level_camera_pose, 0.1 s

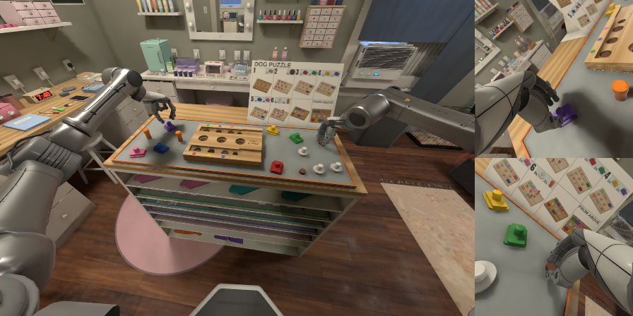R 374 435 550, 0 100 4, 5 -4 100, 14, tips 16 35 133, 25 65 135, 6 65 135, -11 44 68. L -337 396 673, 2 100 3, -64 4 -76, 31, tips 15 -27 134, 26 -74 135, 6 -74 135, -11 -43 72. Camera 1323, 0 70 71, 100 0 0
R593609387500600504505496600014t500500500i500500500m500500500r500500500 L416599418502600503436504424031t500500500i500500500m500500500r500500500

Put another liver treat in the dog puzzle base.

R593607388500600504505496600001t502519494i499491497m500492496r500500498 Lm500499500
